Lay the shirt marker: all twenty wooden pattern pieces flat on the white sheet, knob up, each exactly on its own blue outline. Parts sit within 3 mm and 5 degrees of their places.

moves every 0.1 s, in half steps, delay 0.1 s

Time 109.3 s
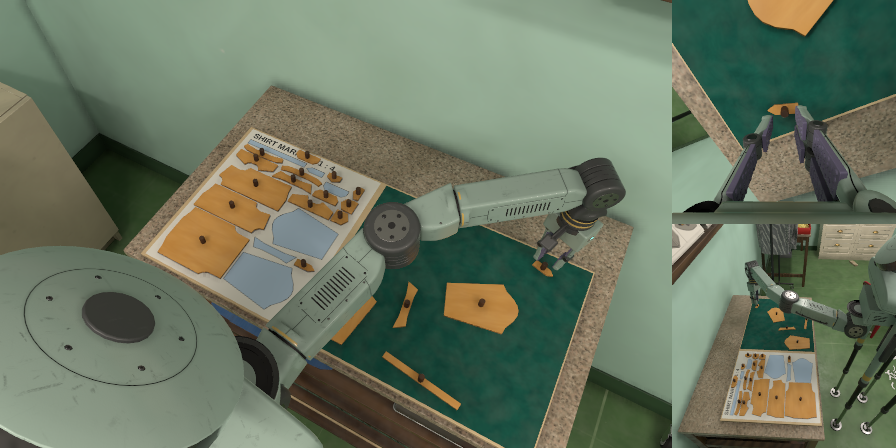C557 R611742388500600500439500579028e523692370

R498526501
R501524502
R501518502
R498512501500500500472
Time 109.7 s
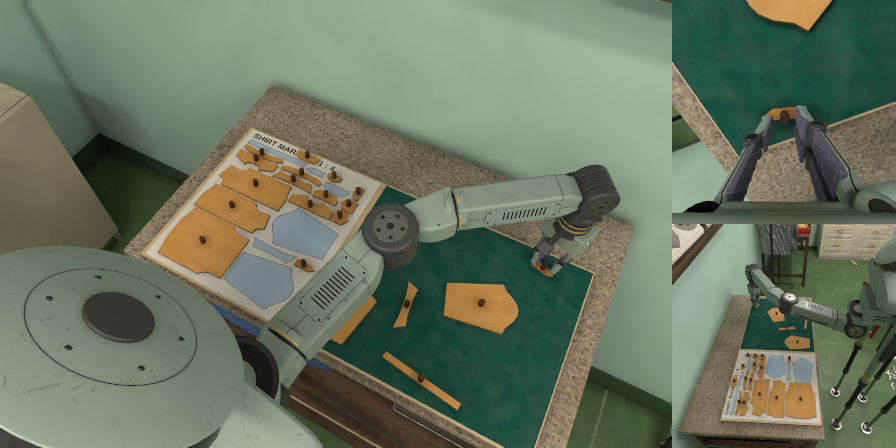C557 R611747388500600500439500579028e522695371

hold
hold
hold
hold
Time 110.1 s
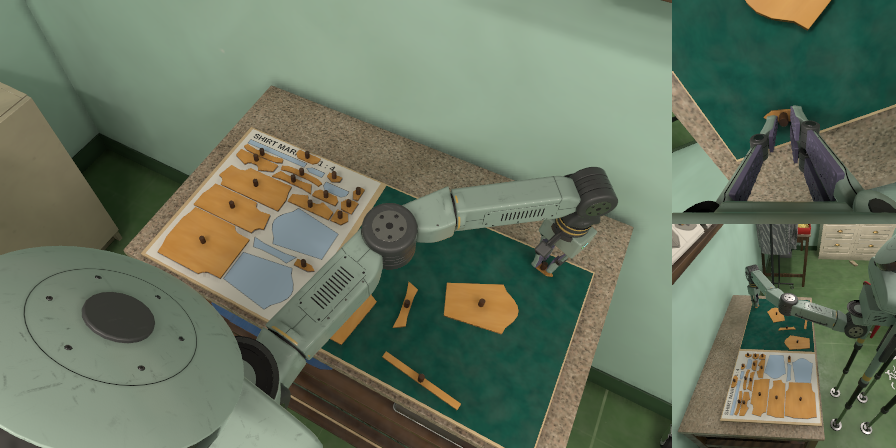C557 R611748388500600500439500579012e522695371

hold
hold
hold
R500498500
R500490500
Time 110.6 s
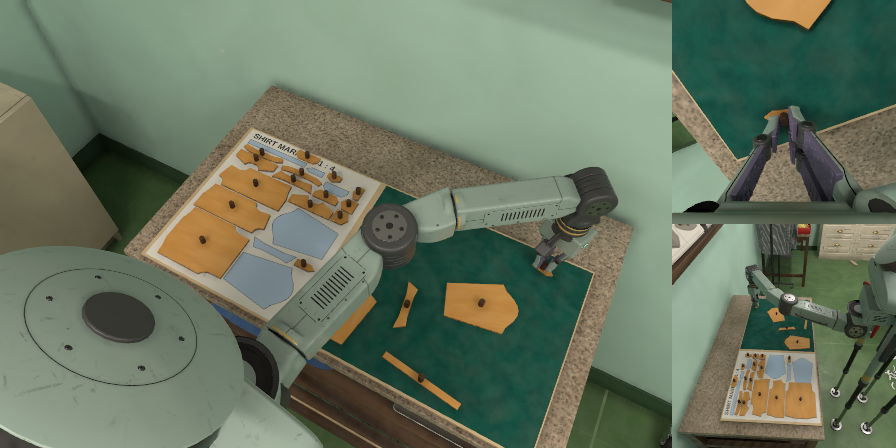C557 R611748388500600500439500579011e522695371

R500480500
R500470500
R496462502500496500500
R479458511500484500500
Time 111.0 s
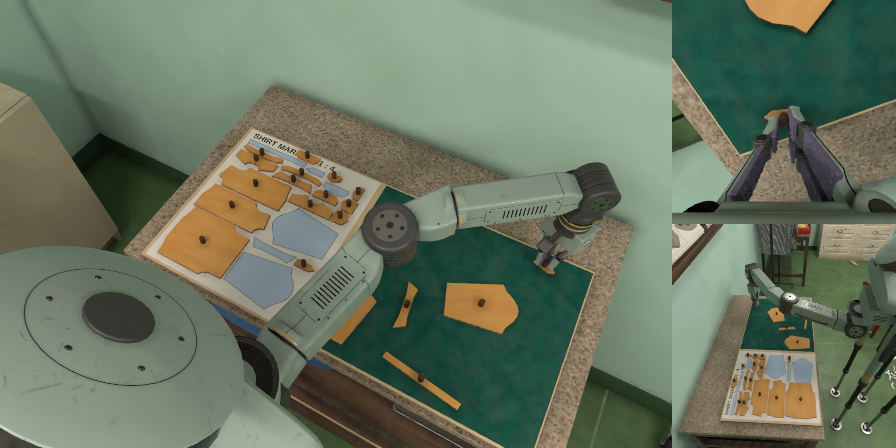C557 R611744388500600500439500579011e522693371

R457462522500468500500
R429474538500444500500
R406488549498426501500
R394498556498418501500
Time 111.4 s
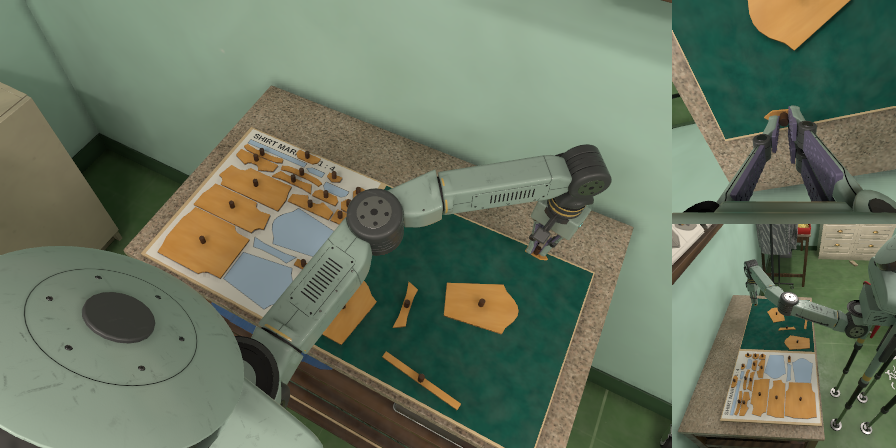C557 R602736392500600501421500562011e513689377

R387500557498414501500
R387500557498412501500
R386500557498410501500
R389500556498414501500
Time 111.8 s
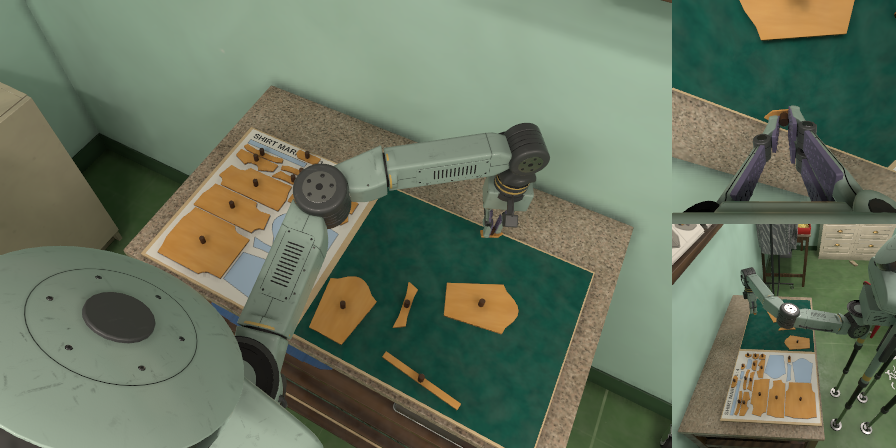C557 R578736405500600501400500503011e490686388

R388500558498412501500
R387500559498412501500
R389500556498414501500
R389500556498414501500
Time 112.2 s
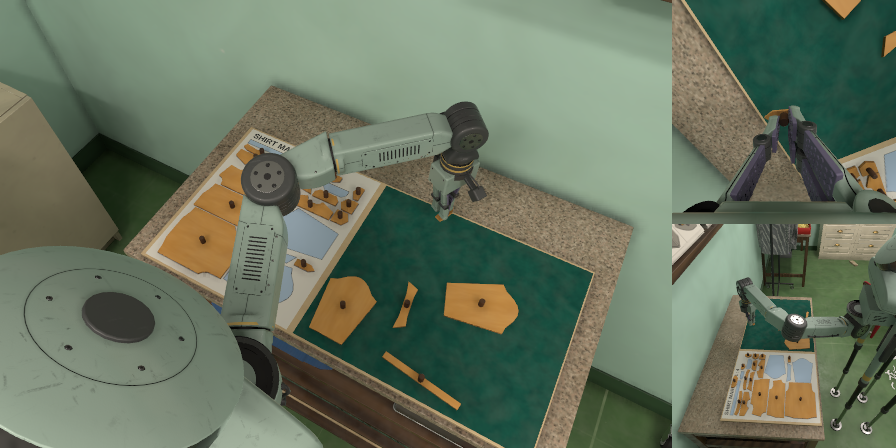C557 R554736418500600500419500441011e468684392

R390500557500414500500
R390500557501414502500
R389500556499414503500e430482481
R387500557500412500500
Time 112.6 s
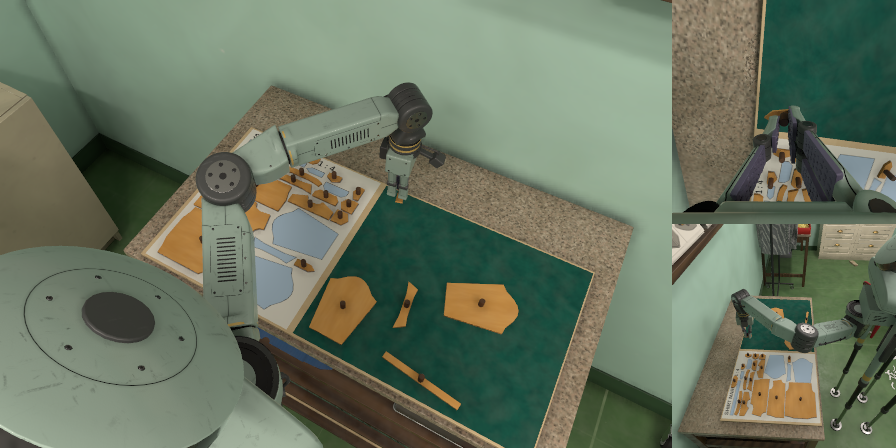C557 R530736430500600500472500404011e449682390

R388500558500412500500
R388502558500412500500
R393502554501416502500
R396506552501420502500
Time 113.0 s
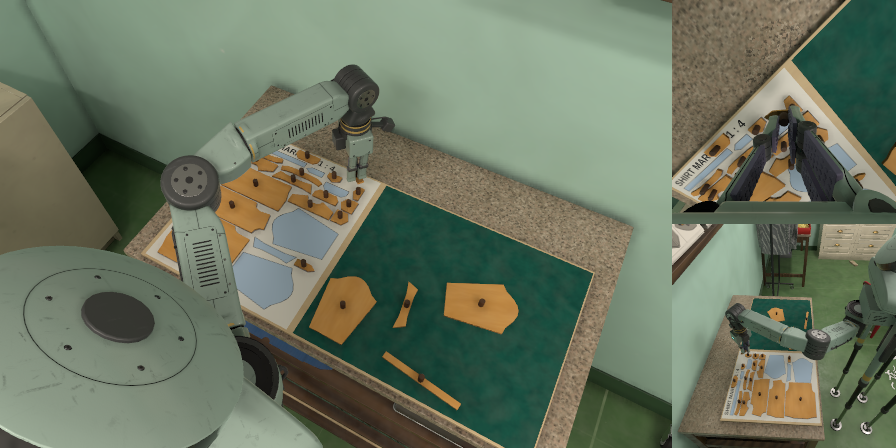C557 R506736443501600500537499407011e436679386

R406510549500428500500
R431514537500446500500
R459514521501468502500
R484512508501486502500
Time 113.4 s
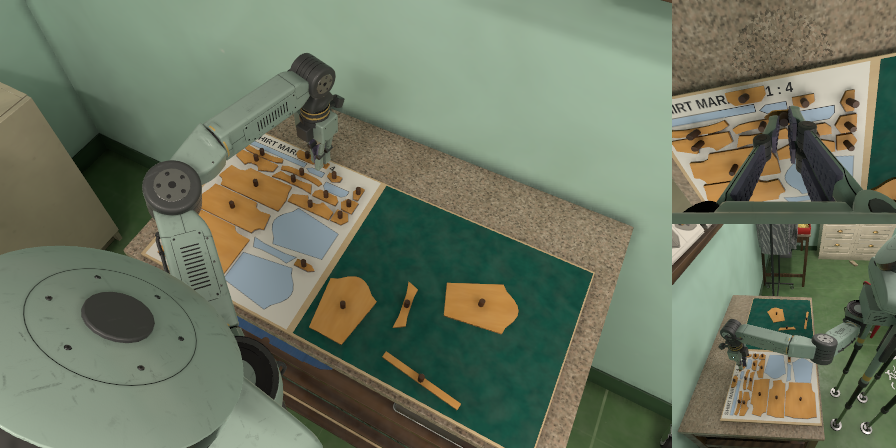C557 R486738454501600499579499439011e429679384

R495510503
hold
hold
hold
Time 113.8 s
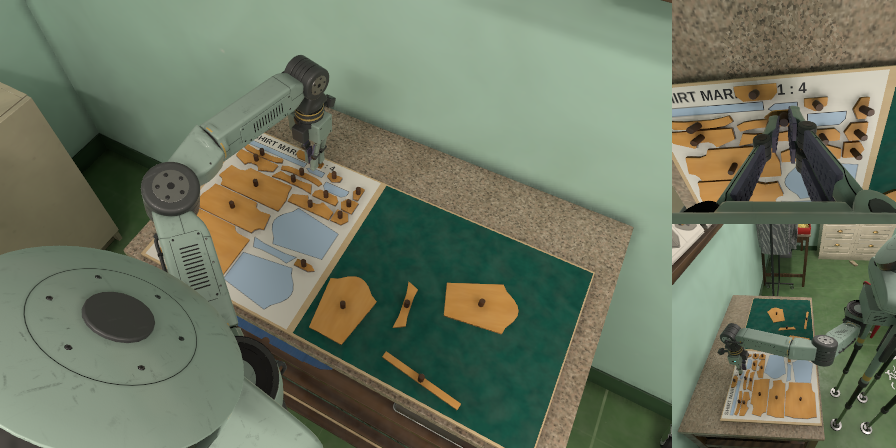C557 R484740455500600500583500444011e428680384

R502510499
R502522499
R500530500
R500530500
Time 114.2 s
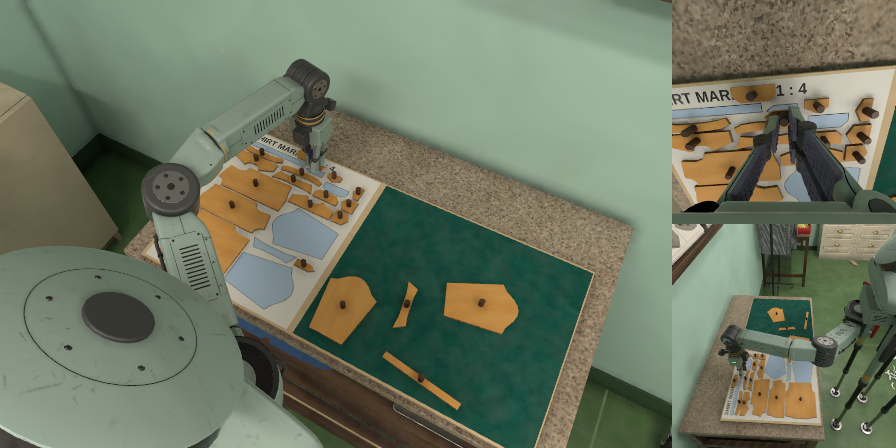C557 R484742455500600500583500444011e428681384

R500526500
R500518500
R500508500
R500504500500500500517
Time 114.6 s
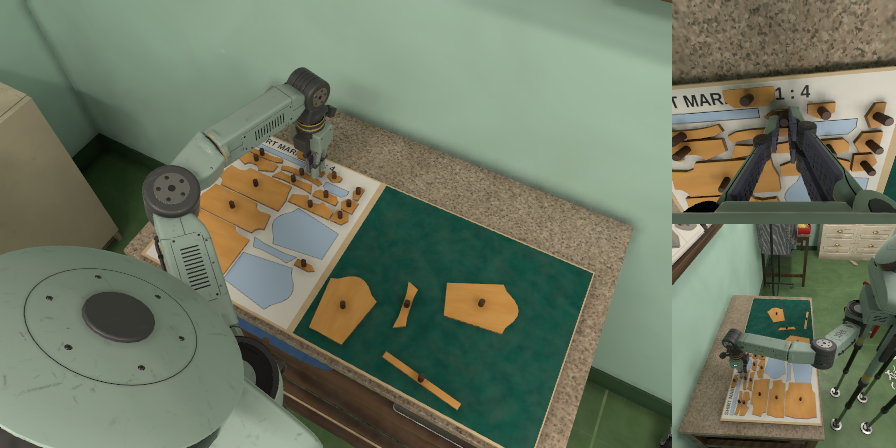C557 R484748455500600500583500443011e428684384

hold
hold
hold
hold
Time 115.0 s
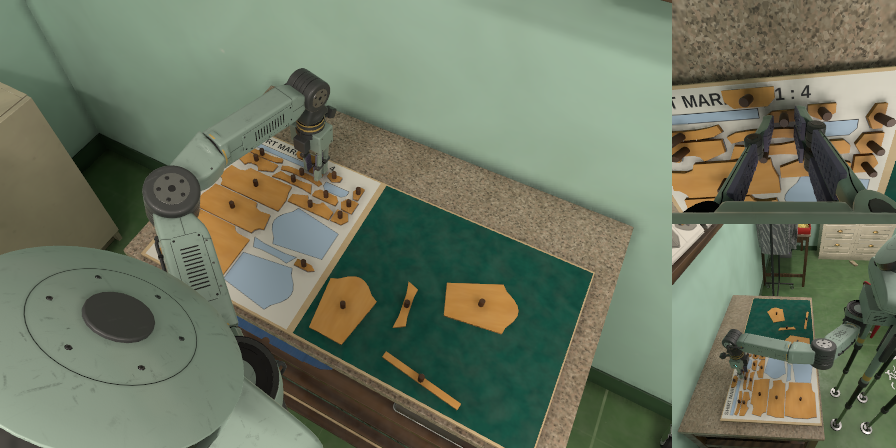C557 R484748455500600500583500444026e428684384

hold
R500498500
R500492500
R500484500
R499476503500498500500
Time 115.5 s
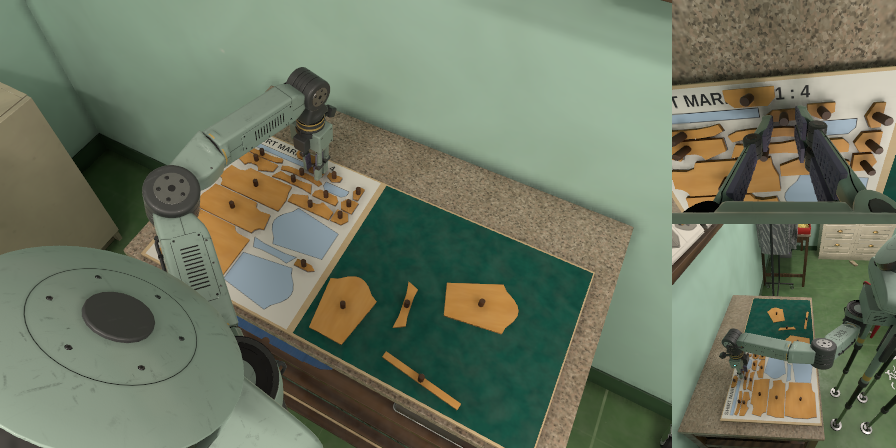C557 R484747455500600500582500443028e428684384

R496470509
R487474527500496500500
R479482542500492500500
R476494546500490500500
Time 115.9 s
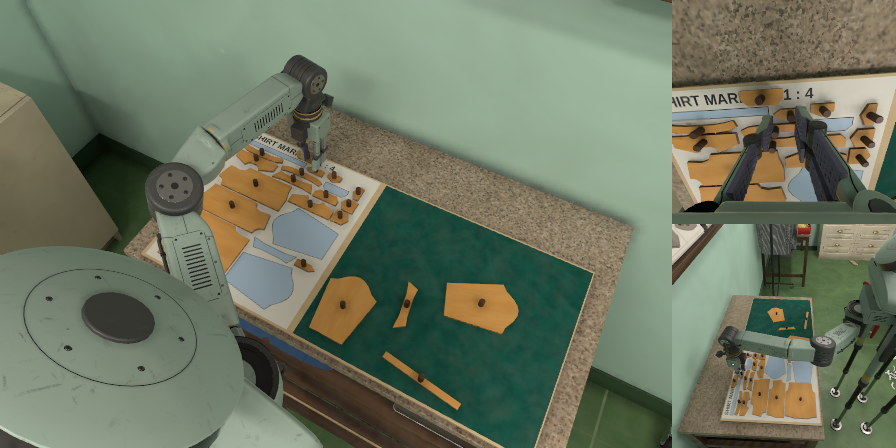C557 R482741459500600500584500446028e430682385

R481502539500492500500
R488506524
R496504509
hold
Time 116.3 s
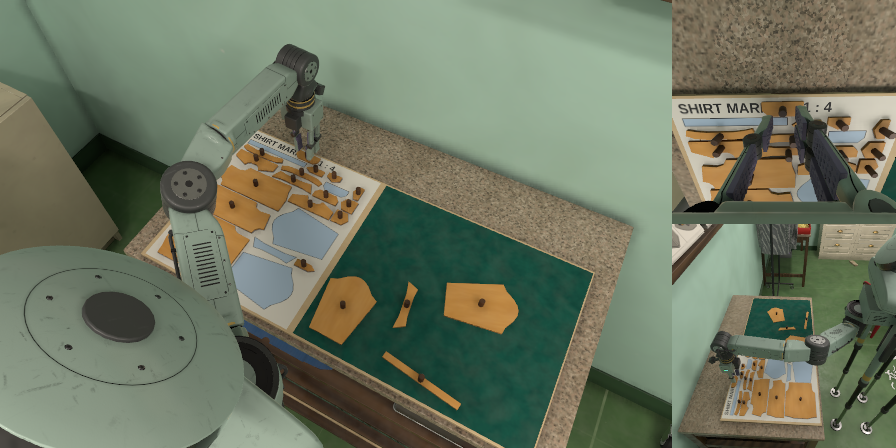C557 R479742466500600499586499450028e434684387

R500502500
hold
hold
R500508500
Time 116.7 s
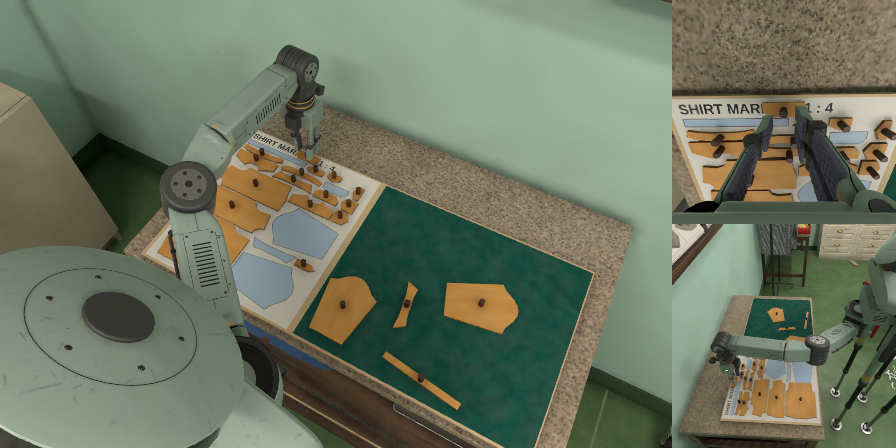C557 R479742466500600500586500450028e434684387

R500518500
R498526501
R498524501
R500516500
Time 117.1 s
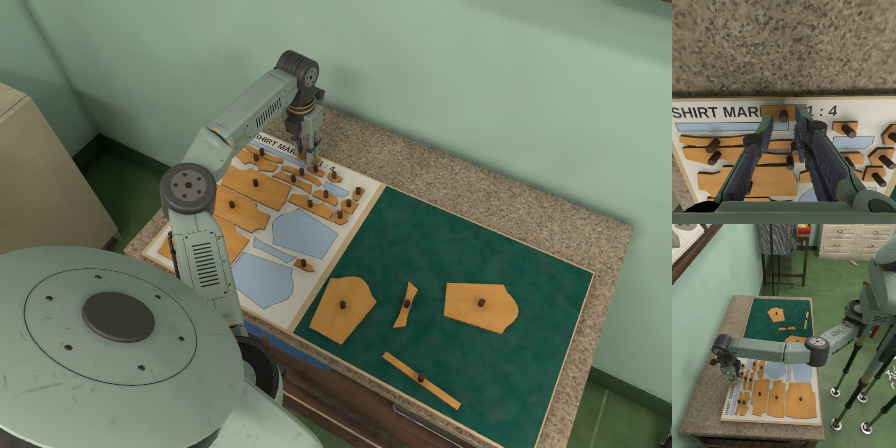C557 R479746466500600500586500450028e434686387

R500510500
hold
hold
R500500500500500500472
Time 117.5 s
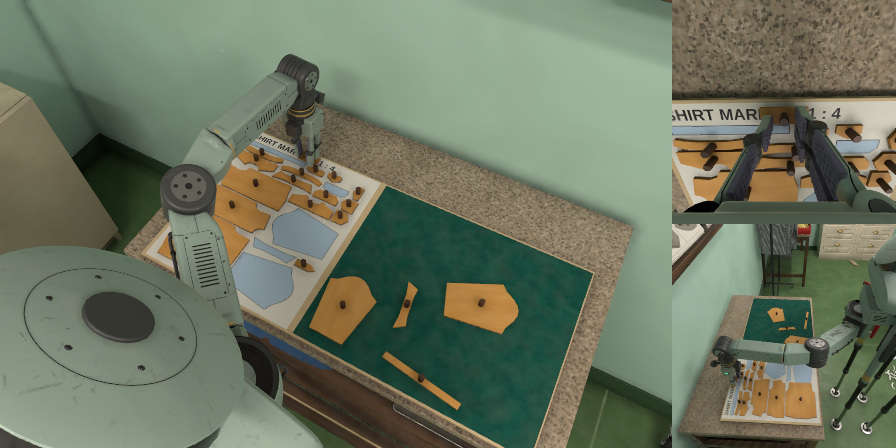C557 R479748466500600500586500450028e433687388

hold
hold
hold
hold
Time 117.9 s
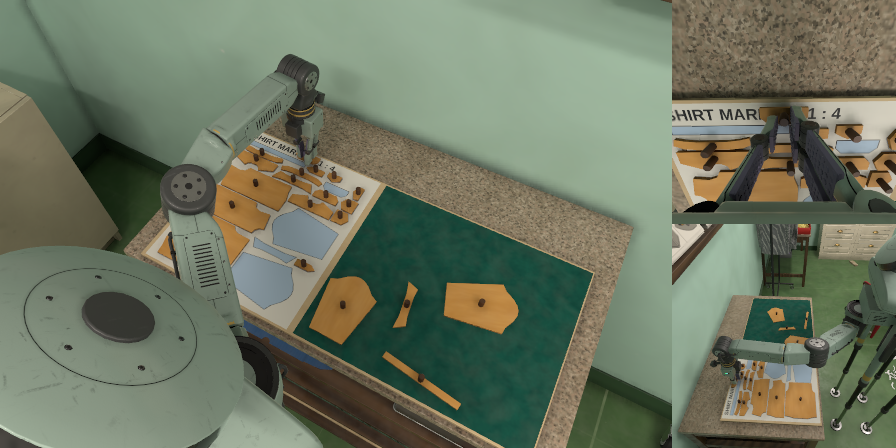C557 R479748466500600500586500450012e433687388

hold
R500498500
R500490500
R500482500
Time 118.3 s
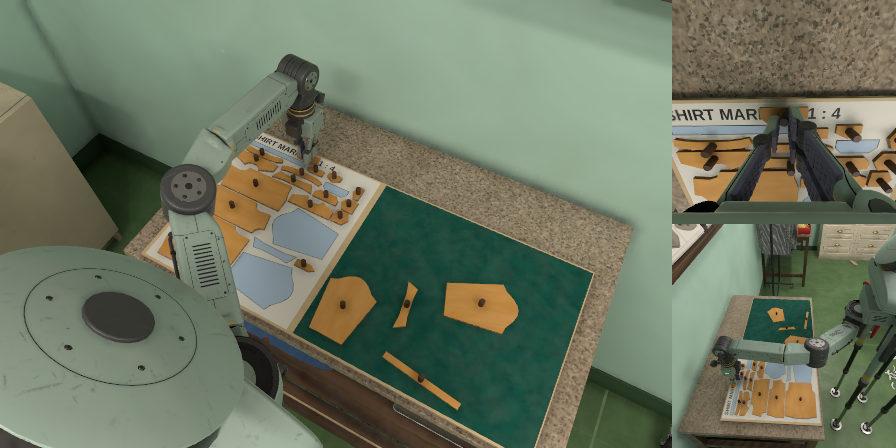C557 R479747466500600500586500450011e433687388

R502470499
R504462496
R513460482
R525466465
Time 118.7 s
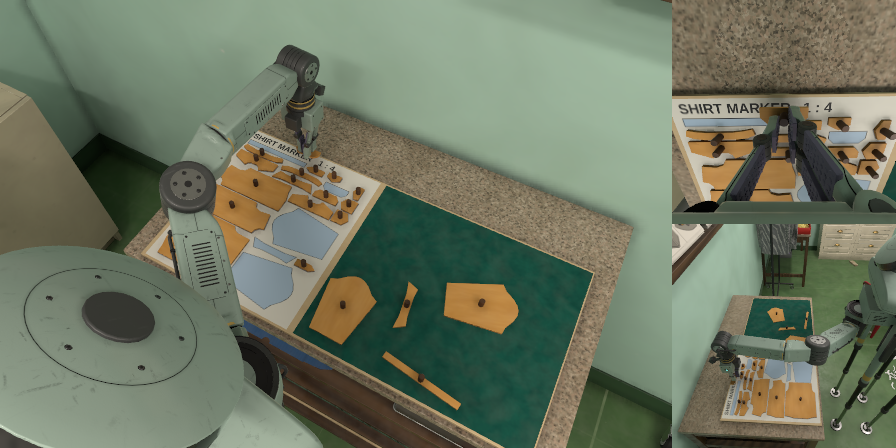C557 R479741465500600500586500450011e434684387

R540478442
R552492425
R558502419
R553508424e480504492
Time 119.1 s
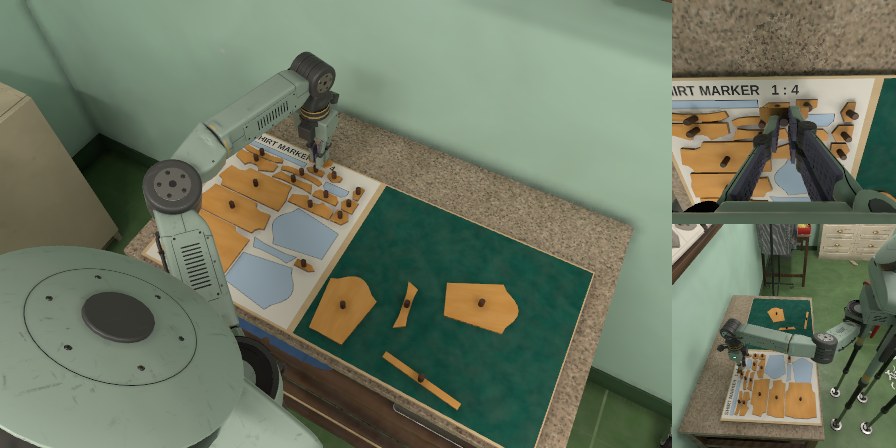C557 R489737451500600501586501450011e430678383

R540512442e483514497
R523512466e494510501
R511510486e498506501
R504508496
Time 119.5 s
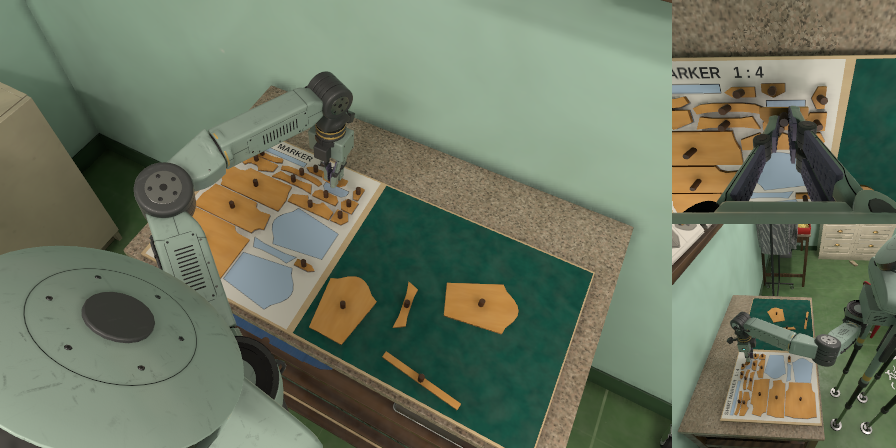C557 R496739440500600500586500450011e427679382

hold
hold
hold
R498512501
R499522503
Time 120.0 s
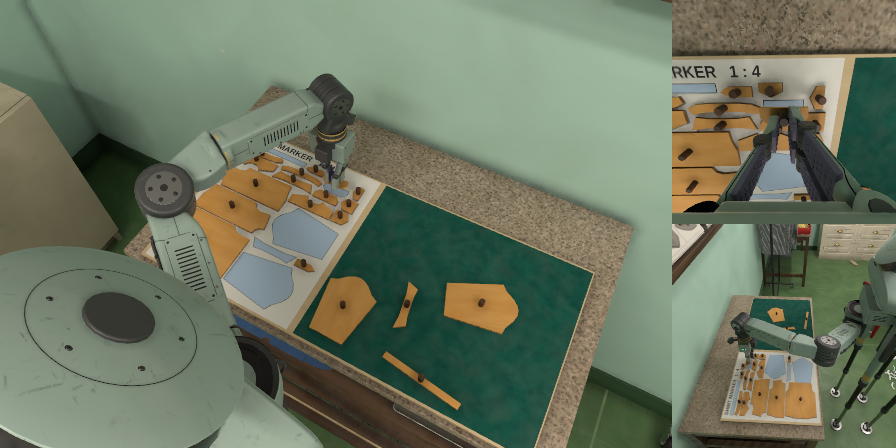C557 R496740440500600500586500450011e427679382

R501528502
R502530499
R499524498
R498518501
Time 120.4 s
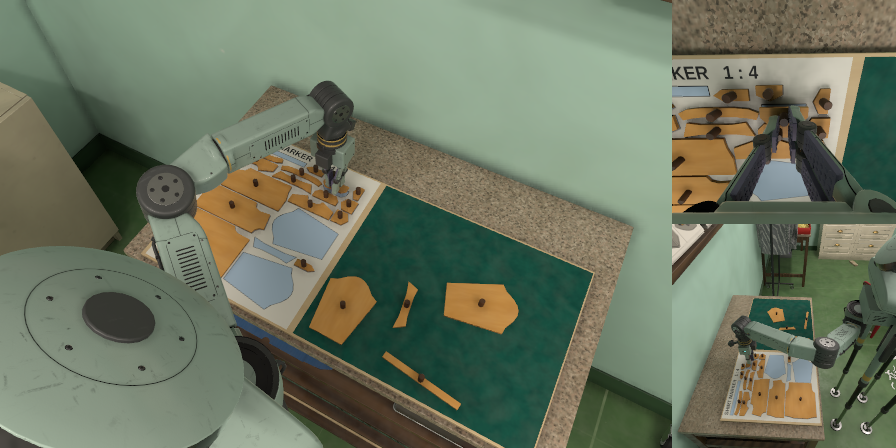C557 R496745440500600500586500450011e426682383

hold
R500504500500500500517
hold
hold
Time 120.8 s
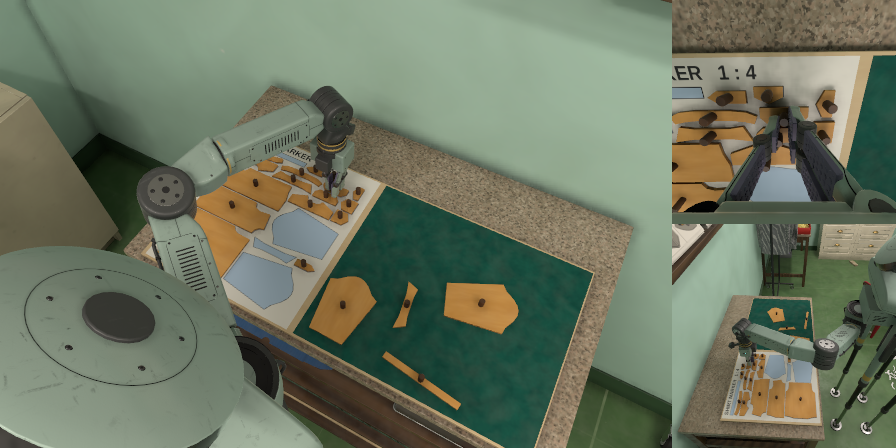C557 R496748441500600500586500450012e426683383

hold
hold
hold
hold
R500492500
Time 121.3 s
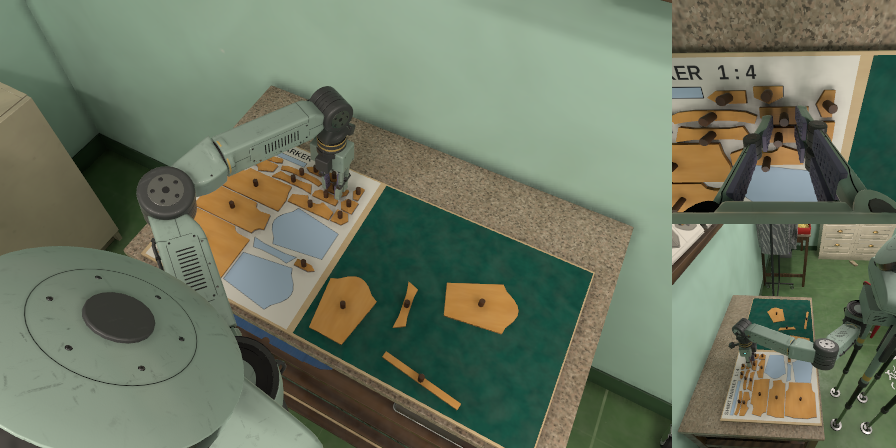C557 R496748440500600500586500450028e426683383

R502484499
R504474498500502500500
R508466494500506500500
R524466477500514500500
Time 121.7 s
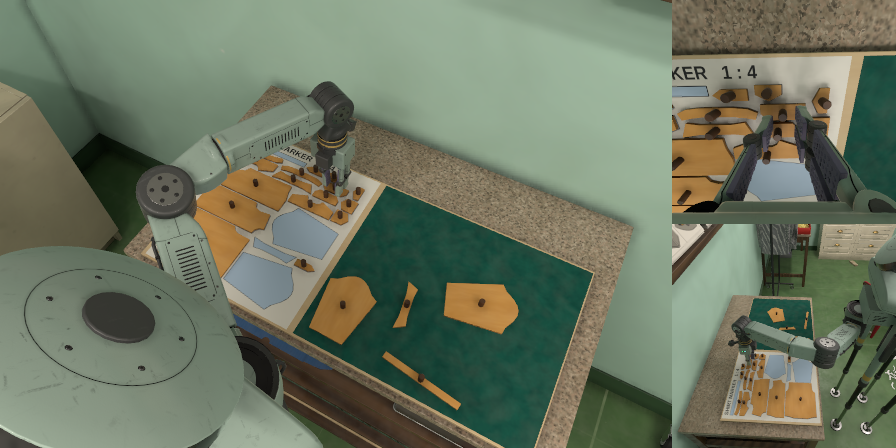C557 R497744440500600500586500449028e426682383

R546468457500526500500
R567480437501540502500
R580490424500548500500
R587498418500552500500
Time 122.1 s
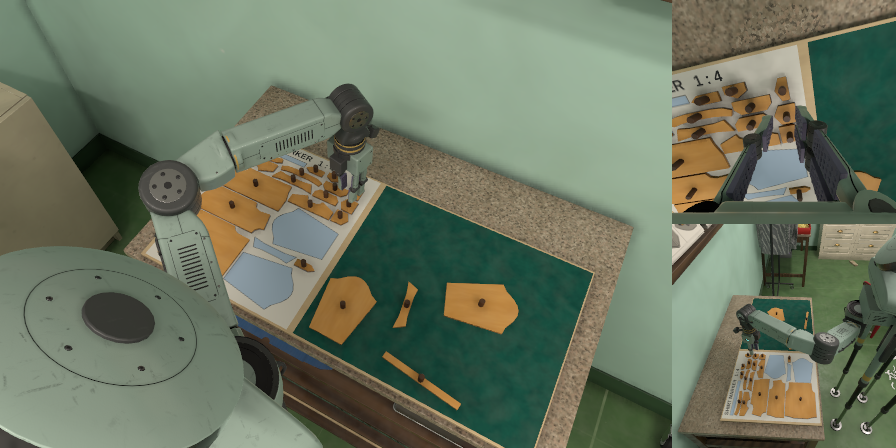C557 R508738429500600500572501430028e429678383

R587498416500554500500
R587500416500552500500
R587500416497552499500
R587500416497552499500
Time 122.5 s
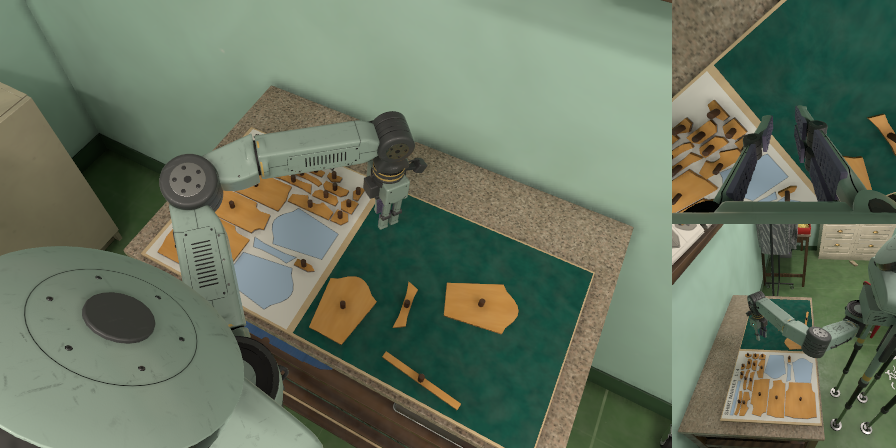C557 R526738411500600501539501408028e438677386

R588502418500552500500
R588500418500552500500
R586500417499552498500
R587500416497554499500
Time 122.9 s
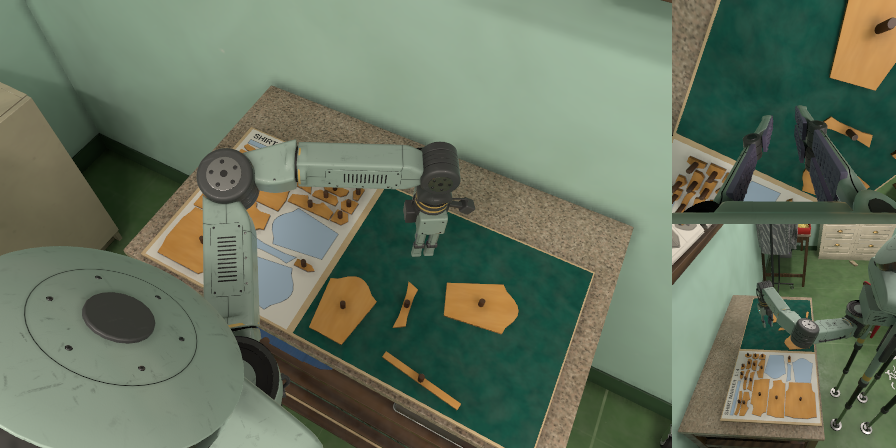C557 R545738392500600501500501400028e453678389

R587502418500552500500
R587506418500552500500
R579512422499548498500
R562514440499538498500
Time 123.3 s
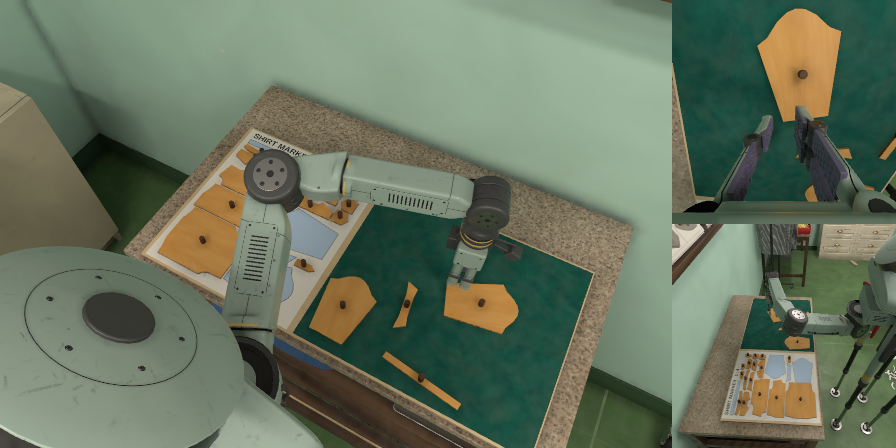C557 R564739374499600500461500408028e473679390

R543514461499526498500
R521510480499512498500
R508508494500504500500
hold
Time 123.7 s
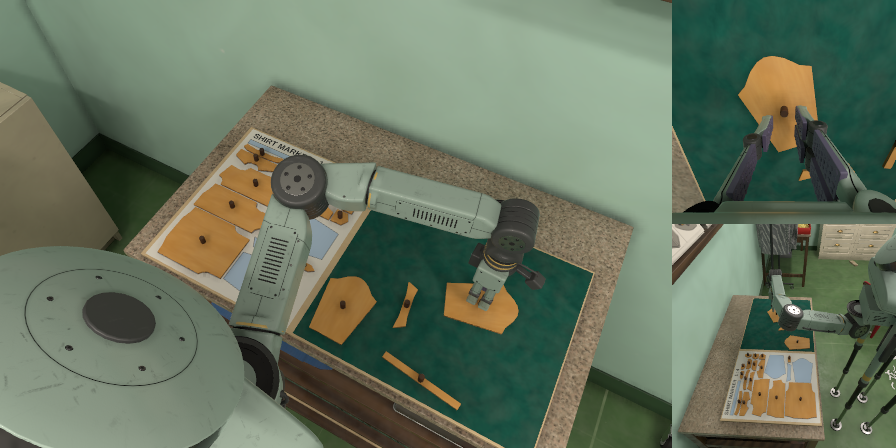C557 R572741366500600500447500415028e484682388

hold
hold
hold
R498510501
R498520501
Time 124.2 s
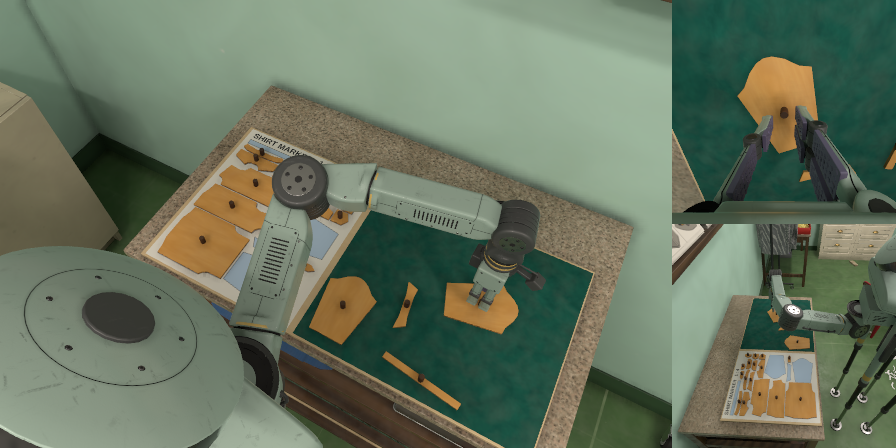C557 R572742366500600500446500416028e484682388

R500526500
R500524500
R500518500
R500510500500500500472
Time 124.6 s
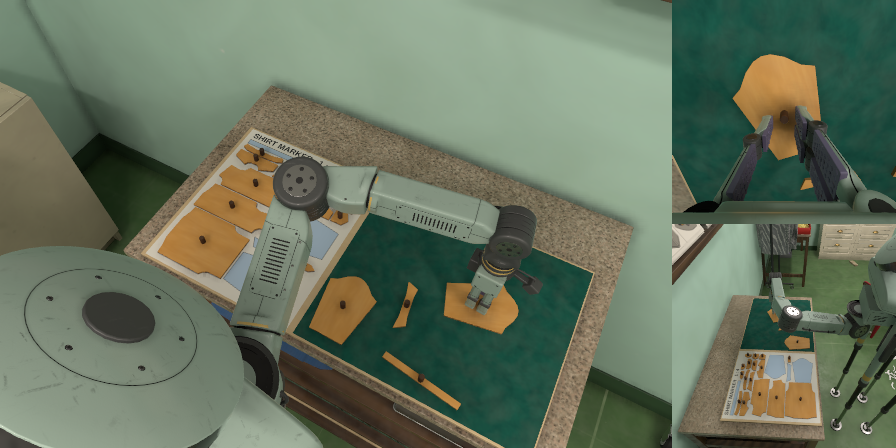C557 R572746366500600500447500415028e484684389

hold
R500500500
hold
hold
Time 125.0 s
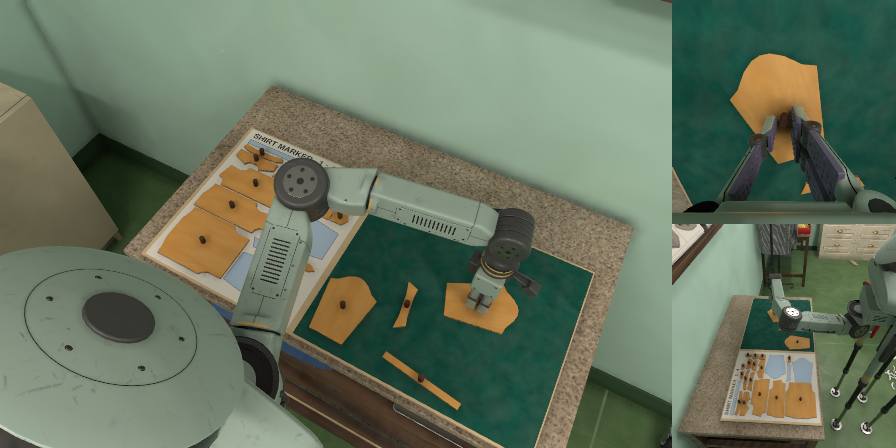C557 R572748366500600500447500415015e484685389

hold
R500498500
R500490500
R500480500
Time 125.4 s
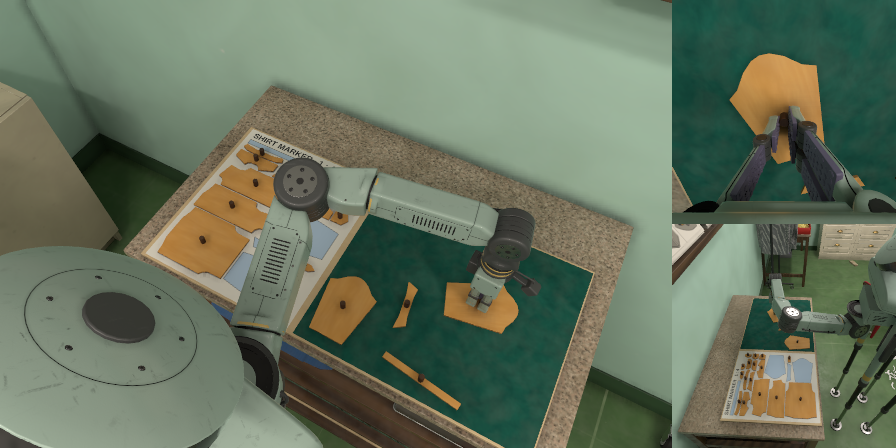C557 R572748366500600500447500415011e484685389

R498468501
R495460503500496500500
R482458509500482500500
R463464516500466500500
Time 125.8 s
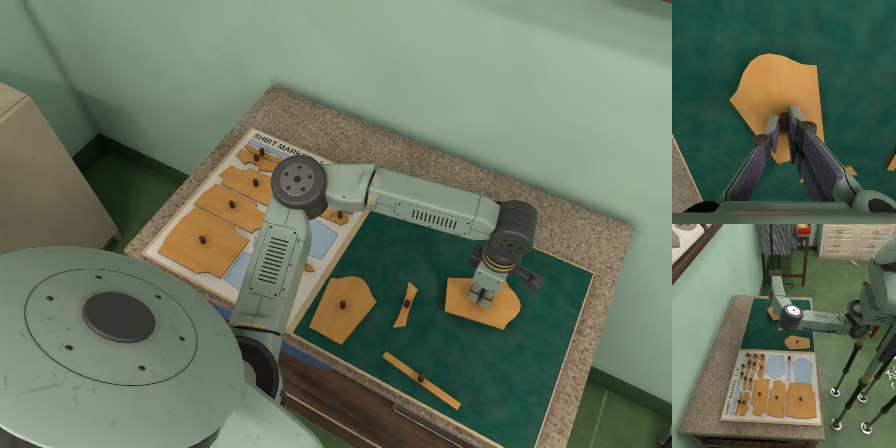C557 R571741367500600500448500415011e483682388

R436476528500446500500
R414488539500428500500e409484506
R403496544498418501500e398512511
R400500546498412501500e397514505
